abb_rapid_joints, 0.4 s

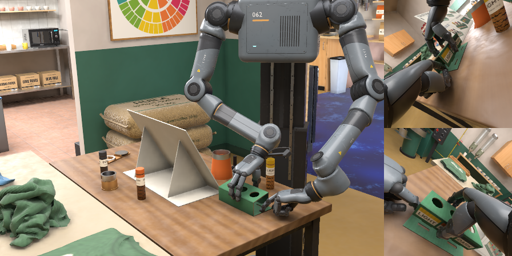R joints 15 20 -81 83 -22 -88 121, 392 -54 843, 11 -9 -99, 82 -55 14, 67, tips 17 6 125, 27 90 125, 6 90 124, -13 41 60. L joints 19 24 -43 62 100 -51 -98, 435 69 791, 1 -31 -95, -4 95 -31, 0, tips 35 -77 95, 30 -110 121, 6 -40 65, -13 -37 59. Torso joints 874. Base. Camera 1749 239 1459, -91 -32 -26, -32 95 -3
T_ROB_R: MoveAbsJ [14.8,19.8,-80.9,82.9,-22.3,-87.8,120.9], vmax, fine, tool0;
T_ROB_R: g_MoveTo 67.1;
T_ROB_R: Set_thumb [17.2,6.1,124.9];
T_ROB_R: Set_index [27.5,89.6,125.0];
T_ROB_R: Set_middle [5.6,89.9,124.2];
T_ROB_R: Set_ring [-13.3,41.2,60.4];
T_ROB_L: MoveAbsJ [18.7,24.5,-42.8,61.9,100.0,-51.1,-98.2], vmax, fine, tool0;
T_ROB_L: g_MoveTo 0.0;
T_ROB_L: Set_thumb [35.0,-77.1,94.7];
T_ROB_L: Set_index [29.5,-109.9,120.6];
T_ROB_L: Set_middle [5.6,-40.0,64.9];
T_ROB_L: Set_ring [-13.0,-37.4,59.3];
Set_torso [874.4];
Set_base [0.0,0.0,0.0];

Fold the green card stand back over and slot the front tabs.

T_ROB_R: MoveAbsJ [15.1,16.8,-84.0,76.5,-27.5,-89.5,125.0], vmax, fine, tool0;
T_ROB_R: g_MoveTo 43.0;
T_ROB_R: Set_thumb [17.2,18.8,124.1];
T_ROB_R: Set_index [26.7,78.0,125.0];
T_ROB_R: Set_middle [5.6,79.0,123.6];
T_ROB_R: Set_ring [-13.4,42.8,57.7];
T_ROB_L: MoveAbsJ [19.2,24.2,-44.3,61.0,97.7,-49.4,-96.7], vmax, fine, tool0;
T_ROB_L: Set_thumb [35.1,-77.4,94.3];
T_ROB_L: Set_index [27.6,-88.2,125.5];
T_ROB_L: Set_middle [5.6,-39.9,65.6];
T_ROB_L: Set_ring [-12.8,-37.4,59.2];
